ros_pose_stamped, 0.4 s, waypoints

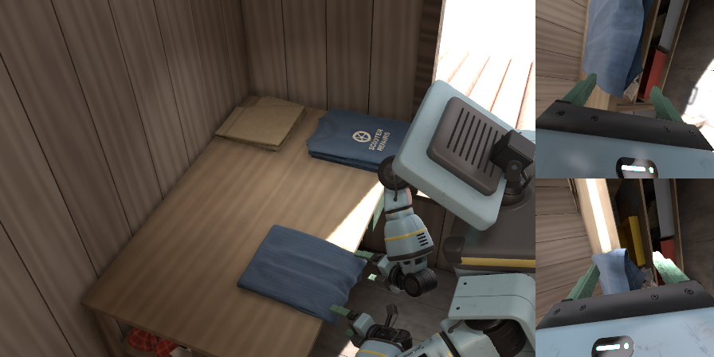R 417 -104 -3, 84 -33 -43, -45 0 -89, 94. L 414 108 -1, 84 -34 -42, -44 0 -90, 94. Base. Camera 95 997 1402, 37 -64 -67, -90 -43 -8
right_pose: {position: {x: 0.4173, y: -0.1045, z: -0.0028}, orientation: {x: -0.534, y: 0.655, z: -0.466, w: 0.263}}
right_gripper: {position: 0.0938}
left_pose: {position: {x: 0.4141, y: 0.1085, z: -0.0015}, orientation: {x: -0.528, y: 0.655, z: -0.472, w: 0.264}}
left_gripper: {position: 0.0936}
base: {forward: 0.0000, left: 0.0000, turn_left: 0.000}

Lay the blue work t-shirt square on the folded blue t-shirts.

right_pose: {position: {x: 0.4603, y: -0.1043, z: 0.0038}, orientation: {x: -0.534, y: 0.655, z: -0.466, w: 0.264}}
left_pose: {position: {x: 0.4577, y: 0.1088, z: 0.0046}, orientation: {x: -0.528, y: 0.655, z: -0.472, w: 0.265}}
base: {forward: 0.0001, left: 0.0000, turn_left: 0.000}
